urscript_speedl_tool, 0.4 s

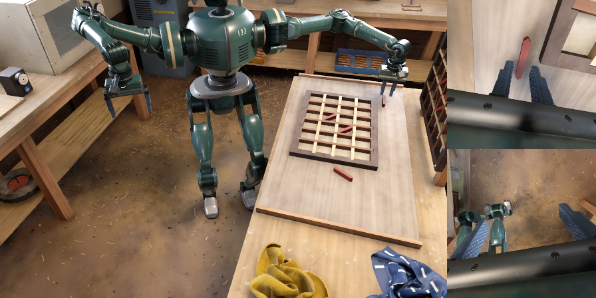R -345 645 935, 0 100 0, -98 0 -20, 110. L 690 849 1291, 0 100 -1, -94 0 33, 27. Base. Camera 1715, -3 67 75, 100 5 0

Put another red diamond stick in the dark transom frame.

speedl(in_tool([0.000, 0.000, 0.000, 0.00, 0.00, 0.00]), a=5) # right
rq_move(0) # right
speedl(in_tool([0.000, 0.002, 0.033, 0.00, 0.00, 0.00]), a=5) # left
rq_move(193) # left
set_base([0.000, 0.000, 0.000])
